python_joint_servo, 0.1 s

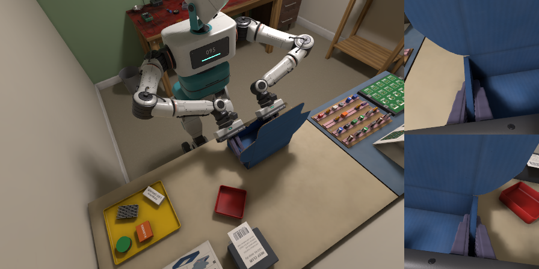R joints 99 30 -117 114 -149 69 -76, 578 -103 34, 79 3 -61, 5 -100 2, 9. L joints 83 35 -101 116 -155 80 -85, 568 127 20, 78 5 -62, 4 -100 -2, 10. Torso joints 276. Base. Camera 906 -394 824, -56 21 -80, 47 87 -10
right.servo_j([1.723, 0.516, -2.050, 1.998, -2.608, 1.209, -1.335])
right.gripper.move(0.009)
left.servo_j([1.442, 0.615, -1.771, 2.021, -2.699, 1.389, -1.486])
left.gripper.move(0.010)
torso.move(0.276)
base.move(0.000, 0.000, 0.000)

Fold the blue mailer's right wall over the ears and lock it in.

right.servo_j([1.665, 0.484, -2.079, 1.956, -2.664, 1.209, -1.301])
left.servo_j([1.425, 0.599, -1.792, 2.005, -2.741, 1.396, -1.470])
left.gripper.move(0.009)
torso.move(0.274)
base.move(0.000, 0.000, 0.001)
